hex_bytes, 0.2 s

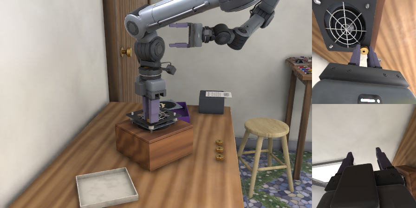R 65 163 1340, -100 0 -7, 0 100 0, 70. L -21 351 895, -1 100 0, 55 1 -84, 23. Base. Camera 508, -1 33 94, 100 2 0

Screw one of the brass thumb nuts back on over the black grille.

80080080080080080041F804801783800800800FED800800800
